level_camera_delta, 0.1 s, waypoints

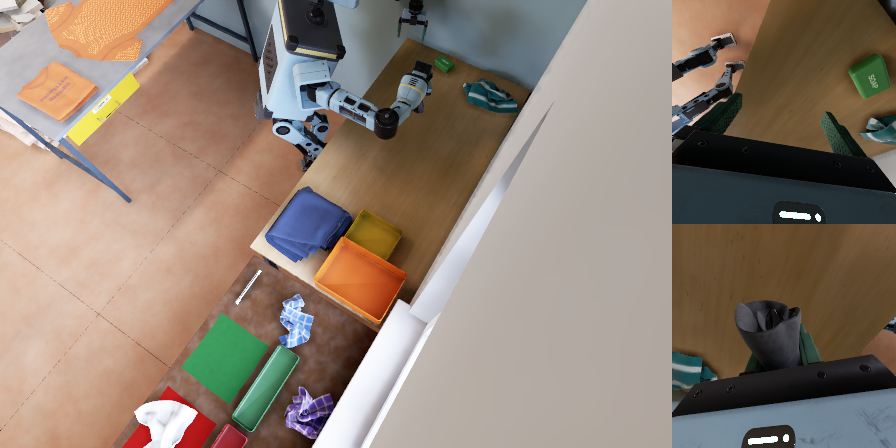R 323 1557 1271, 0 100 1, -100 0 -6, 32. L 331 1544 1678, -5 97 -24, 98 0 -22, 110. Base. Camera 1725, -3 92 39, 100 3 0

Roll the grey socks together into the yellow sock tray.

R501497498500498500499 L500500500500499500500 B500500500
